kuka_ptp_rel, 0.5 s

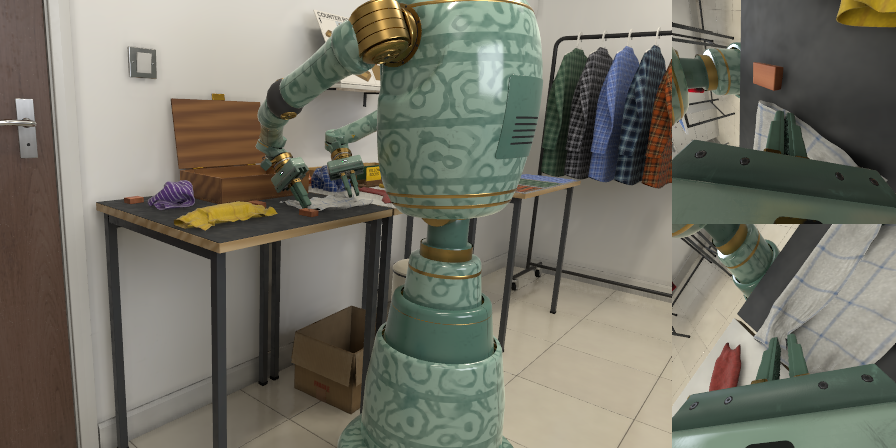R joints 74 23 -103 53 156 -107 103, 426 -158 831, -63 29 -72, 62 75 -24, 12. L joints 72 2 -99 39 148 -116 -16, 423 59 821, -64 -6 -77, 77 -3 -64, 3. Torso joints 359. Base. Camera -597 1108 1094, 64 -74 -22, -75 -66 4

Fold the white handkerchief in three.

R: PTP_REL {A1 0.09, A2 0.11, A3 0.06, A4 0.28, A5 -0.23, A6 0.27, A7 -0.03}
L: PTP_REL {A1 0.06, A2 -0.06, A3 0.04, A4 -0.16, A5 0.10, A6 -0.18, A7 0.06}
L: GRIP(9.0)
